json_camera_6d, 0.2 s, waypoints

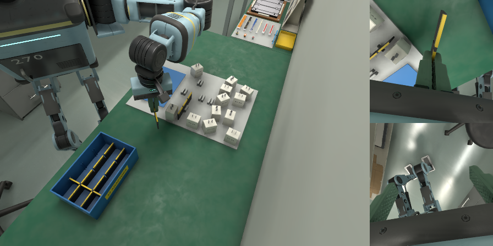R -697 -75 534, -5 59 81, -98 12 -15, 110. L -99 -49 702, -5 58 81, -96 18 -19, 2. Base. Camera 682, 5 -59 -81
{"right": {"position": [-0.697, -0.075, 0.534], "rotation": [0.182, 0.800, -0.572, -0.982, 0.118, -0.148], "gripper": 0.110}, "left": {"position": [-0.099, -0.049, 0.702], "rotation": [0.260, 0.794, -0.550, -0.964, 0.185, -0.190], "gripper": 0.002}, "base": [0.000, 0.000, 0.000]}

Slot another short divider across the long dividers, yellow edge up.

{"right": {"position": [-0.697, -0.075, 0.534], "rotation": [0.182, 0.800, -0.572, -0.982, 0.118, -0.147], "gripper": 0.110}, "left": {"position": [-0.134, -0.017, 0.677], "rotation": [0.376, 0.763, -0.526, -0.925, 0.281, -0.254], "gripper": 0.000}, "base": [0.000, 0.000, 0.000]}
